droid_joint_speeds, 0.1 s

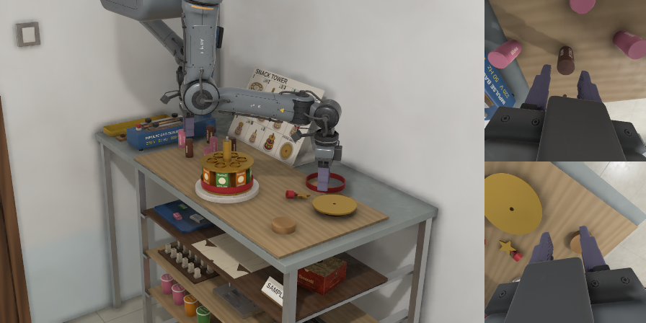R joints -7 -6 24 93 25 -84 -2, 333 -397 156, 0 0 -100, -73 -68 0, 42. L joints 33 53 -87 92 -43 -32 95, 295 307 113, 0 0 -100, -34 -94 0, 42. Torso joints 786. Base. Camera -849 -1689 935, 53 76 -38, 82 -57 1

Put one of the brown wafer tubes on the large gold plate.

[0.00, 0.00, 0.00, 0.00, 0.00, 0.00, 0.00, 0.56, -0.12, -0.26, -0.04, -0.47, 0.26, 0.11, -0.24, 0.55, 0.000, 0.000, 0.000, 0.00]
